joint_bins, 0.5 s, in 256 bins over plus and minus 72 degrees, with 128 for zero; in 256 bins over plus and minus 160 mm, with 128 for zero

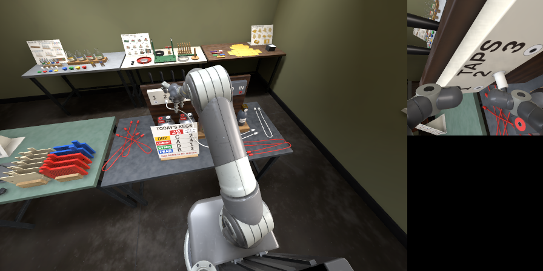R joints -16 38 -12 90 -68 -35 -116, 852 227 1130, 70 52 -49, -27 -44 -86, 29, tips 0 -27 157, 30 125 157, 0 25 160, -30 125 156. Torso joints 803. Base. Camera 16 142 1667, 62 -12 -77, -19 -98 0

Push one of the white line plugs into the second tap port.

117 110 122 137 97 158 186 48 128 128 128 128 128 128 128 128 128 128 128 128 128 128 128 128
